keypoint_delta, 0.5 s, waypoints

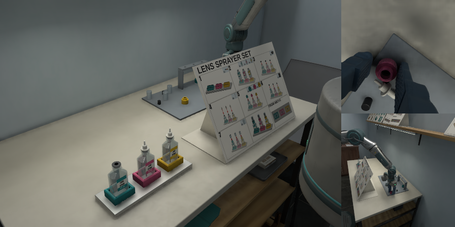R 266 509 1172, 1 100 0, -49 0 -87, 39. Base. Camera 532, 0 48 88, 100 1 0

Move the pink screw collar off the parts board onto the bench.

R500502501490500482510500517 B500500500
